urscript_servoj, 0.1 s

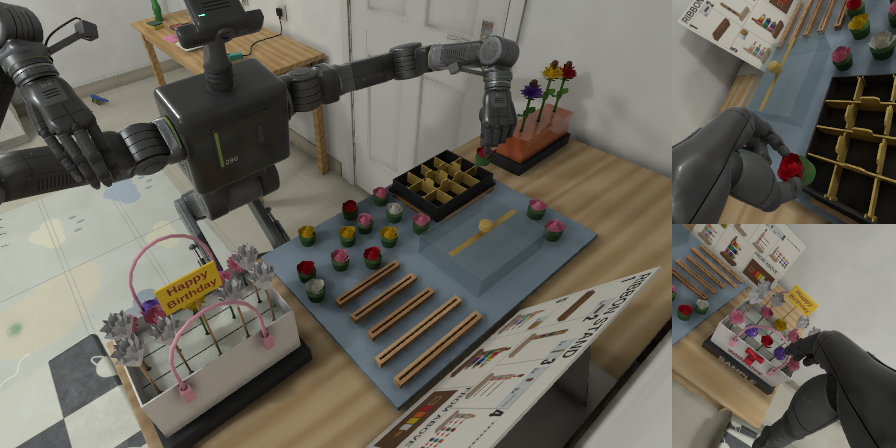R joints 151 73 -70 115 -68 115 -136, 296 -323 355, 0 0 -100, 99 11 0, 96, tips 15 -12 123, 21 106 124, 4 106 125, -13 107 122, -28 104 102. L joints 104 80 -75 81 112 -80 -40, 490 477 132, 0 0 -100, -74 67 0, 16, tips 15 -25 124, 15 -68 126, 7 -44 70, -9 -41 62, -21 -40 56. Torso joints 174. Base. Camera 1013 -340 723, -61 41 -67, 60 80 -6
servoj([2.6305, 1.2735, -1.2155, 2.0041, -1.1868, 2.0134, -2.3788]) # right
rq_move(0) # right
set_thumb([0.015, -0.012, 0.123]) # right
set_index([0.021, 0.106, 0.124]) # right
set_middle([0.004, 0.106, 0.125]) # right
set_ring([-0.013, 0.107, 0.122]) # right
set_little([-0.028, 0.104, 0.102]) # right
servoj([1.8090, 1.3999, -1.3083, 1.4224, 1.9474, -1.3914, -0.6925]) # left
rq_move(213) # left
set_thumb([0.015, -0.025, 0.124]) # left
set_index([0.015, -0.068, 0.126]) # left
set_middle([0.007, -0.044, 0.070]) # left
set_ring([-0.009, -0.041, 0.062]) # left
set_little([-0.021, -0.040, 0.056]) # left
set_torso([0.174])
set_base([0.000, 0.000, 0.0000])

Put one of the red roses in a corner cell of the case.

servoj([1.8038, 1.4047, -1.3068, 1.4242, 1.9590, -1.3984, -0.7178]) # left
rq_move(252) # left
set_thumb([0.015, -0.029, 0.124]) # left
set_index([0.015, -0.064, 0.125]) # left
set_ring([-0.010, -0.041, 0.062]) # left
